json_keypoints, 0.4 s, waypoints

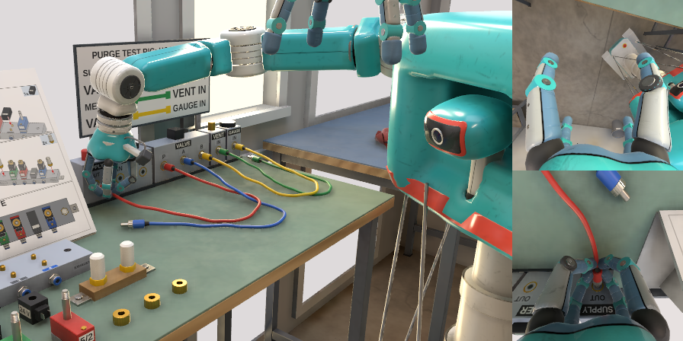R 583 -376 41, 10 -16 -98, 97 -21 14, 11, tips 0 -10 121, 9 0 120, 0 15 122, -15 0 123. L 392 149 357, 0 0 -100, 0 -100 0, 126, tips 0 73 123, 73 0 123, 0 -73 123, -73 0 123. Base. Camera 624 591 392, -31 -90 -31, -95 31 3
{"right": {"points": [570.7, -357.0, 158.9, 568.0, -372.6, 38.9, 598.3, -379.0, 43.2], "thumb": [0.0, -9.8, 120.7], "index": [9.0, 0.0, 120.3], "middle": [0.0, 14.9, 122.3], "ring": [-15.4, 0.0, 122.6]}, "left": {"points": [391.8, 148.6, 476.8, 391.6, 75.5, 356.8, 391.6, 221.6, 356.7], "thumb": [0.0, 72.7, 123.1], "index": [72.8, 0.0, 123.1], "middle": [0.0, -72.8, 123.1], "ring": [-72.8, 0.0, 123.1]}, "base": [0.0, 0.0, 0.000]}

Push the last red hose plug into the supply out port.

{"right": {"points": [566.3, -349.6, 158.3, 569.2, -366.3, 39.0, 588.6, -370.4, 41.8], "thumb": [0.0, 6.3, 110.0], "index": [-15.0, 0.0, 102.7], "middle": [0.0, -14.8, 101.7], "ring": [15.0, 0.0, 101.8]}, "left": {"points": [392.0, 149.4, 476.8, 391.9, 76.2, 356.8, 391.9, 222.3, 356.7]}, "base": [-0.1, 0.0, 0.000]}
